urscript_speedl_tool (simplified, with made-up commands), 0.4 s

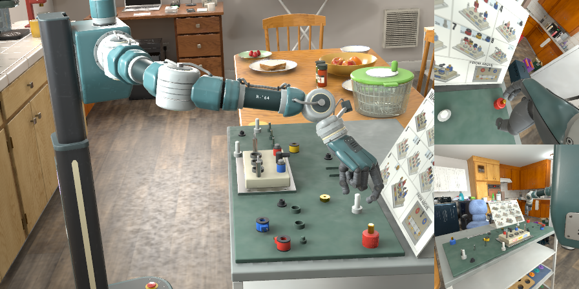R 292 624 1251, -1 100 1, 76 1 -65, 48, tips 15 16 124, 24 79 125, 6 78 125, -10 40 66, -22 39 60. Base. Camera 1548, -2 36 93, 100 5 0

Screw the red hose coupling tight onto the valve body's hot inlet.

speedl(in_tool([-0.049, 0.094, 0.062, -0.02, 0.00, -0.22]), a=5)
rq_move(128)
set_thumb([0.000, 0.000, 0.000])
set_index([0.000, 0.000, 0.000])
set_middle([0.000, 0.000, 0.000])
set_ring([0.000, 0.000, 0.000])
set_little([0.000, 0.000, 0.000])
set_base([0.000, 0.000, 0.000])
